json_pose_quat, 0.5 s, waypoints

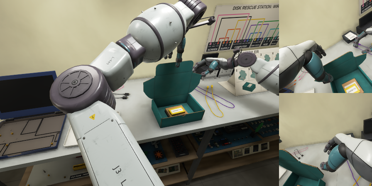R 924 -181 181, -1 81 -58, 100 1 0, 46, tips 21 25 153, 30 91 154, 6 91 155. L 865 25 317, 0 0 -100, -100 -2 0, 87, tips 21 -4 153, 30 -112 155, 6 -111 154. Base. Camera 249 325 586, 80 -16 -58, -21 -98 -2
{"right": {"position": [0.924, -0.181, 0.181], "rotation": [0.325, -0.624, -0.634, -0.321], "gripper": 0.046, "thumb": [0.021, 0.025, 0.153], "index": [0.030, 0.091, 0.154], "middle": [0.006, 0.091, 0.155]}, "left": {"position": [0.865, 0.025, 0.317], "rotation": [0.001, -0.715, 0.699, 0.000], "gripper": 0.087, "thumb": [0.021, -0.004, 0.153], "index": [0.030, -0.112, 0.155], "middle": [0.006, -0.111, 0.154]}, "base": [0.000, 0.000, 0.000]}

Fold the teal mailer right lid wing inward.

{"left": {"position": [0.866, 0.024, 0.300], "gripper": 0.071, "thumb": [0.021, -0.012, 0.153], "index": [0.030, -0.102, 0.155], "middle": [0.006, -0.102, 0.154]}}
